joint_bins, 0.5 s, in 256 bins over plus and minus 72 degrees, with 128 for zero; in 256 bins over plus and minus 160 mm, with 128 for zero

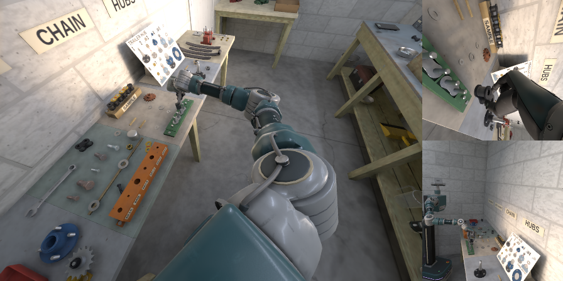R joints 53 51 -56 78 32 -47 -8, 706 -378 126, 32 -57 -76, 87 49 0, 9, tips 17 31 124, 16 64 125, 7 45 63, -11 43 56, -22 42 51. Torso joints 779. Base. Camera 106 -53 637, 40 -37 -84, -68 -73 0

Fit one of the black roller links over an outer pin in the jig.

124 128 128 127 124 131 131 0 128 128 128 128 128 128 128 128 128 128 128 128 128 128 128 128 128 128 128
